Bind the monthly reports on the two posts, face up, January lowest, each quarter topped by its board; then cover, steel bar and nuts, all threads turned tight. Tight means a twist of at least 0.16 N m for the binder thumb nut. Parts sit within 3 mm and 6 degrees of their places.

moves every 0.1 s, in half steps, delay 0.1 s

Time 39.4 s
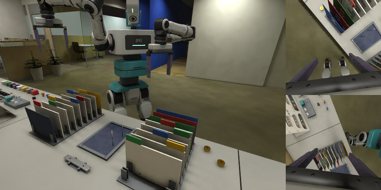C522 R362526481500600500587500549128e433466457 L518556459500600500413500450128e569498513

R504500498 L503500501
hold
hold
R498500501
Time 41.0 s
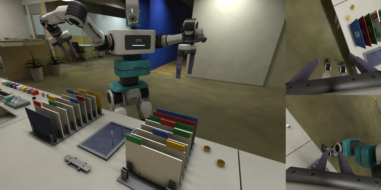C522 R375542521530586542589459520028e416478448 L558556462499600500435500424128e587500529

R540488583529518482500 L587500529500478500500
R543478581528520480500 L581500530500480500500
R544468579526520481500 L550500521502488499500
R546460573525520482500
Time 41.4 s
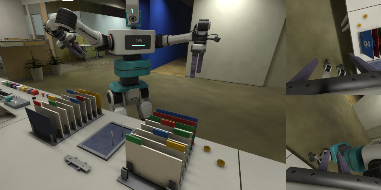C522 R384538539549570553583444497027e403485448 L576556469499600500447500415128e595502539

R549452565525522482500
R553444561525524482500e437522521 L499500498499500498500
R559434554523526483500
R561428544521526483500
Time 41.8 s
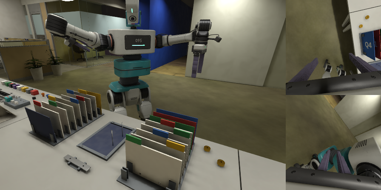C522 R395527553566553553572436473027e388491451 L576556469500600500448500415128e595502540

R563422534522526485500
R565418525522528485500
R568416512521530488500
R566414500519532489500
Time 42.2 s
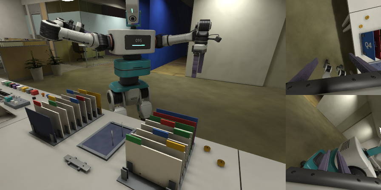C522 R409510560582537544557435449027e375497458 L576556469500600500448500415128e595502540

R568416485520532491500
R569418472519532493500
R568422457519532498500
R566428444520532499500
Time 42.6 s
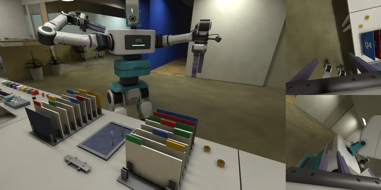C522 R424492556592529527539442429027e363504468 L576556469500600500448500415128e595502540

R563440432521532501500
R561450422520532504500
R558460413520532506500
R554472408522530509500e469510570
